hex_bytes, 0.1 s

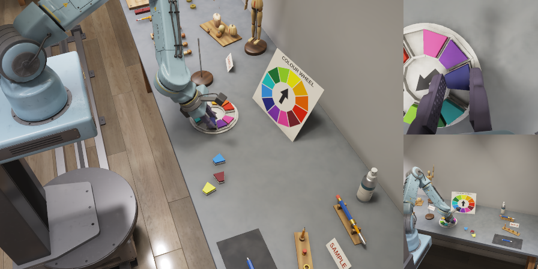R -37 884 823, 48 88 -6, -12 0 -99, 29. Camera 1576, -5 75 66, 100 7 0

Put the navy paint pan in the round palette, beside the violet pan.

7ED80381F8047EC803AAB
